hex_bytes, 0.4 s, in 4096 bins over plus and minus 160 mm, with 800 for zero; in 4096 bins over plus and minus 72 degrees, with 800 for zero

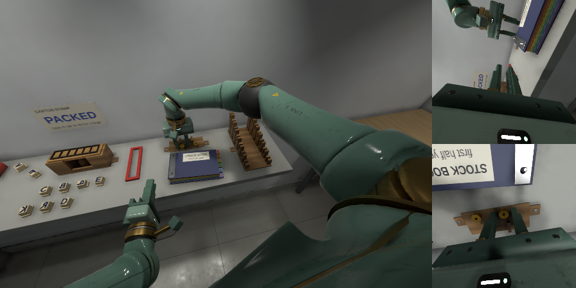R -144 494 475, 0 100 0, -96 0 -29, 32. L -193 431 247, -15 10 98, 2 100 -10, 12. Base. Head -33 46. Camera 514, 0 72 70, 100 0 0

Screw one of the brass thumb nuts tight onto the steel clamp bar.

807807808800800800FFF800800800800800800E3D800800800800800
